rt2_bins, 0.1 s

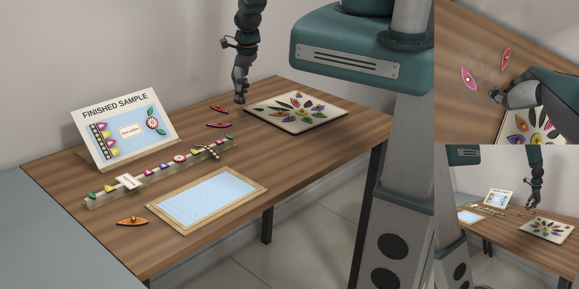R 476 -218 74, -49 35 -80, 65 -47 -60, 0, tips 45 45 119, 20 45 120, 5 40 64. Base. Camera -256 961 671, 51 -72 -48, -82 -58 0

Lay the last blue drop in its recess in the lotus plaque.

0 124 111 123 128 128 139 255 128 128 128 128 128 128 128 128 128 128 128 128
